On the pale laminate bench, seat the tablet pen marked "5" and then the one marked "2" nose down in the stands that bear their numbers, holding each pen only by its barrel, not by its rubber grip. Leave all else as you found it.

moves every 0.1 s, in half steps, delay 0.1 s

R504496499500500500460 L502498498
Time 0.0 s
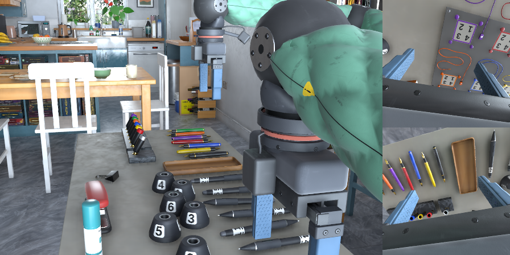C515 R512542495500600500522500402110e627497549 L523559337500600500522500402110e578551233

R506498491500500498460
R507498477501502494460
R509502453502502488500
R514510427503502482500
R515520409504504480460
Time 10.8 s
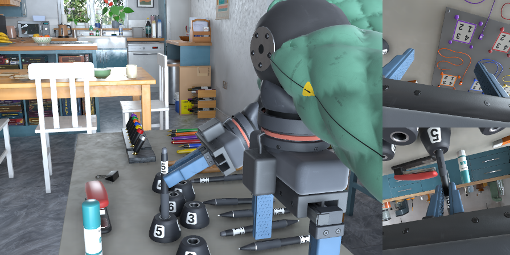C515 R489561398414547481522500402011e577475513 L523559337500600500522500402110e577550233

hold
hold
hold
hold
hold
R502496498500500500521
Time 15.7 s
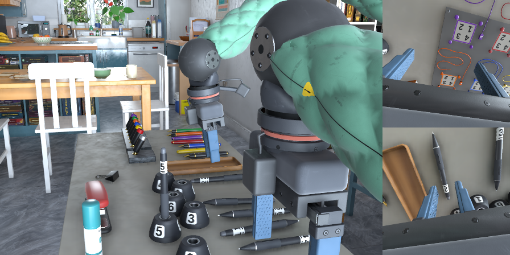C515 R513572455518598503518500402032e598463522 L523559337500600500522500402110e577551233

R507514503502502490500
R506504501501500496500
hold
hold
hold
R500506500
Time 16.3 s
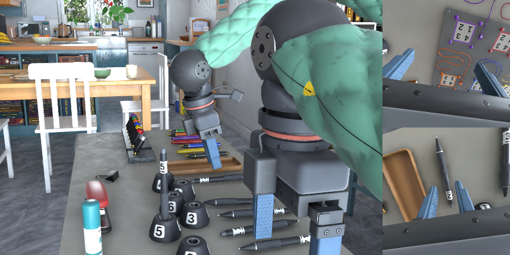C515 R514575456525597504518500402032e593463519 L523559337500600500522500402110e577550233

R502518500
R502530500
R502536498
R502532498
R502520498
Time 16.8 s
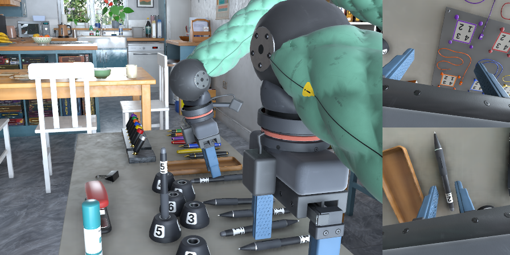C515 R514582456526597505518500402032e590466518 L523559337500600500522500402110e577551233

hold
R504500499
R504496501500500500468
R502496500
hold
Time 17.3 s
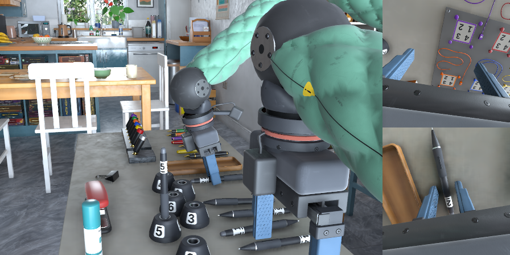C515 R514585456526597505518500402032e589467518 L523559337500600500522500402110e577551233

hold
hold
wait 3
R502486498500500502500
R503474496498500508500
R502454488497500518500
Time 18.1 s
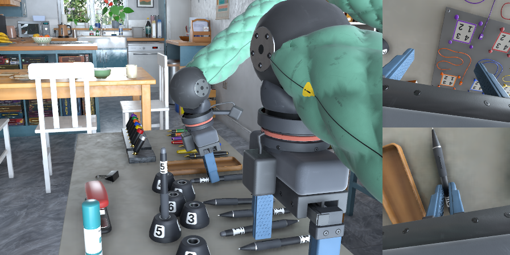C515 R514584456525597504518500402011e589467518 L523559337500600500522500402110e577551233

R500438478495500527500
R497430465493500535500
R495432454492500539500
R492438446492498541500
R491446439492498539500e517476495
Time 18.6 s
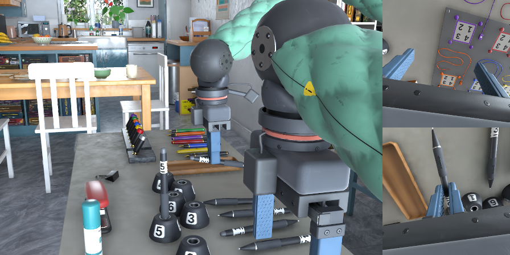C515 R513570450501600500518499402011e602463524 L523559337500600500522500402110e578551233

R491452431492500539500
R490456427492500541500
R490460427492498541500
R490462425492498541500
R489466422490498541500
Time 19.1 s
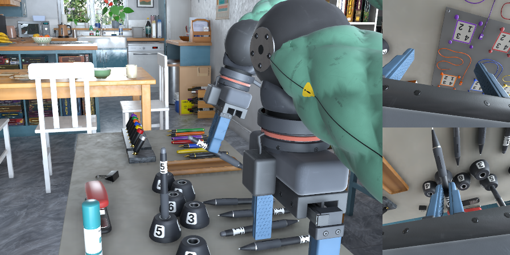C515 R510559433466594493519500402011e607455522 L523559337500600500522500402110e577551233

R489470420490500541500
R489474420490500541500
R489476418492498541500
R489478418492498539500
R487480418492498541500
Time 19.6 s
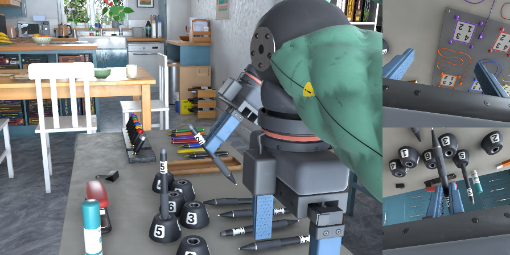C515 R507552413436576486520500402011e601452516 L523559337500600500522500402110e577550233

R488484416492498541500
R488486416492498543500
R487490418490500541500
R487494420490500541500
R490500427492498539500
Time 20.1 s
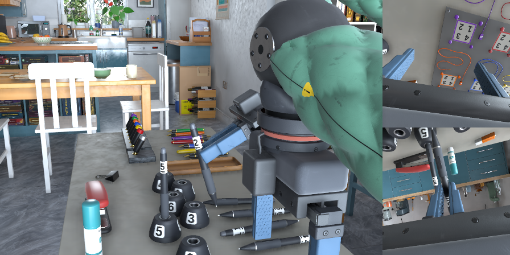C515 R503549392414548481521500402011e582461508 L523559337500600500522500402110e577550233

R493506442494498533500
R495510460495500524500
R498510479497500514500
R502506492
hold
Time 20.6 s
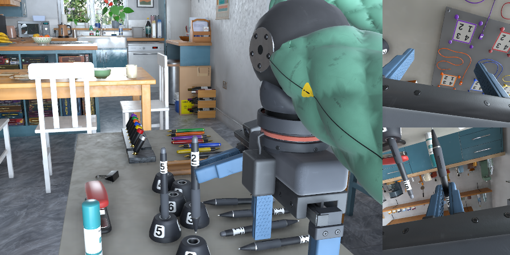C515 R501551379405525479522500402011e566469496 L523559337500600500522500402110e577550233

hold
hold
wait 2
R502498500
hold
R502498500
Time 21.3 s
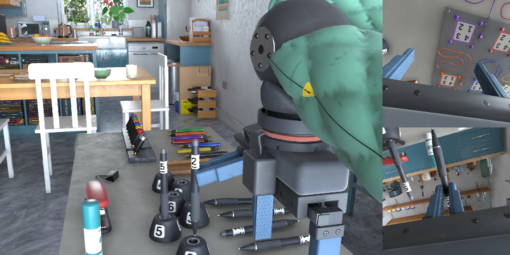C515 R501552379405524479522500402011e565469496 L523559337500600500522500402110e577550233

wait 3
R502498498
R500500500
R500504500
R502506500
R502508498
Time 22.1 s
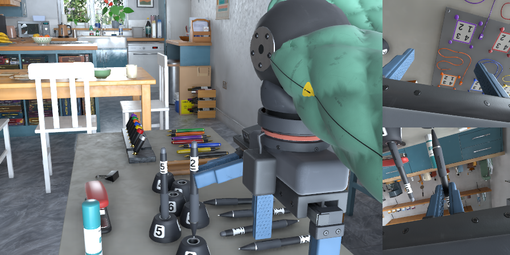C515 R500553379405524479522500402011e565470496 L523559337500600500522500402110e577550233

R502508498
R502508498
R502508498
R502508498
R502508498
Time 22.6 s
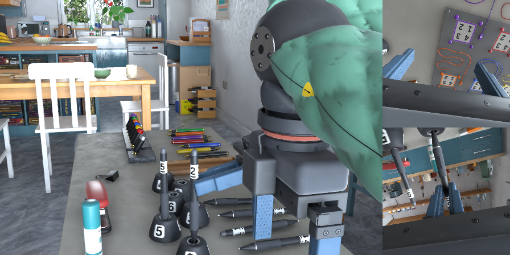C515 R500556379405524479522500402011e563472495 L523559337500600500522500402110e577550233

R502508498
R502510498
R502510498
R502508500
R502506500
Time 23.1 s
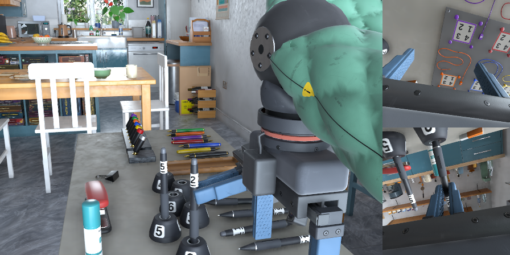C515 R500559379405524479522500402011e562474494 L523559337500600500522500402110e577550233

R502508498
R502508498
R502508498
R502506498
R502496498
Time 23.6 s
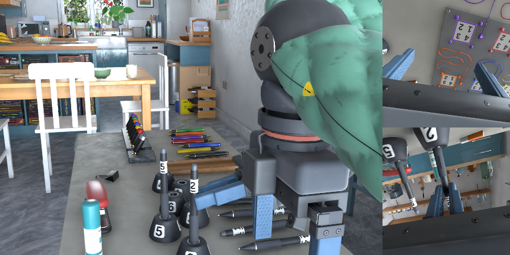C515 R500561379405523479522500402011e561475494 L523559337500600500522500402110e577550233

hold
hold
hold
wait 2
R502496498500500500521
hold
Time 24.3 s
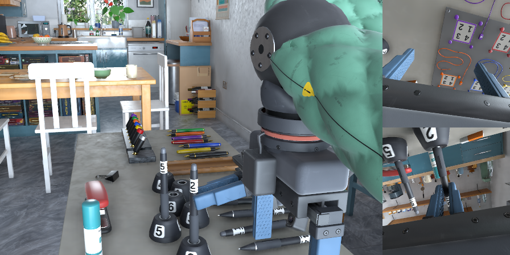C515 R500561379405524479522500402011e561475494 L523559337500600500522500402110e577550233

hold
hold
hold
hold
R508492502
R516482503
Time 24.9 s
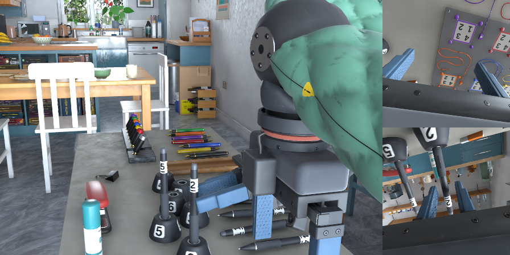C515 R500561379405524479522500402032e561475494 L523559337500600500522500402110e577550233

R527462505
R540436506
R546420507
R544420506e541462522
R536434505e534468515
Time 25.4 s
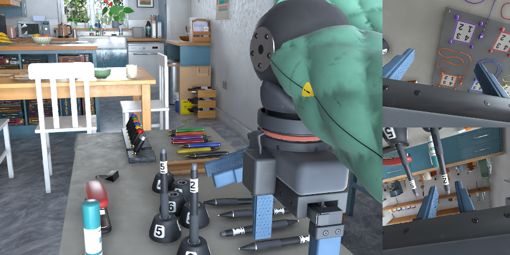C515 R507550381405524479522500402032e568470499 L523559337500600500522500402110e577550233

R524454503
R512472500
hold
hold
hold
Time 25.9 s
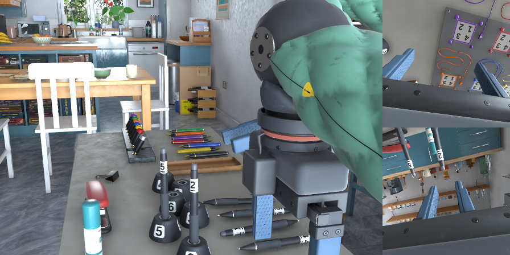C515 R512539382405524479522500402032e574464503 L523559337500600500522500402110e577551233

hold
R504496499
hold
R503496496
R503496496
hold
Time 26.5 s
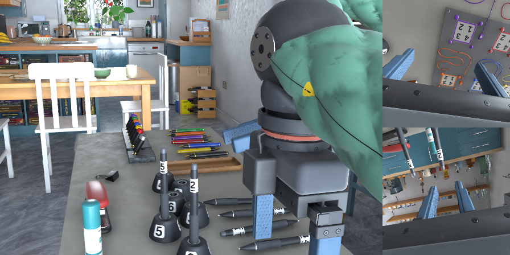C515 R513539381405524479522500402032e574464503 L523559337500600500522500402110e577550233

hold
hold
hold
hold
hold
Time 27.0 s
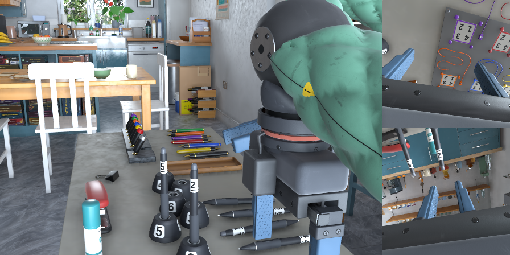C515 R513539381405524479522500402032e574464502 L523559337500600500522500402110e577550233

hold
hold
hold
hold
hold
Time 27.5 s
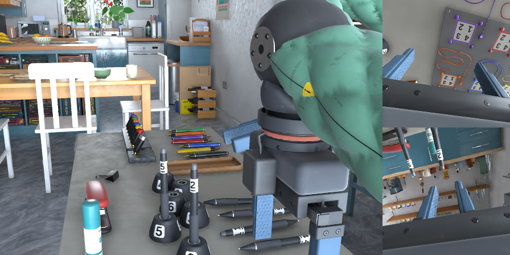C515 R513539381405524479522500402032e574464502 L523559337500600500522500402110e577550233

done
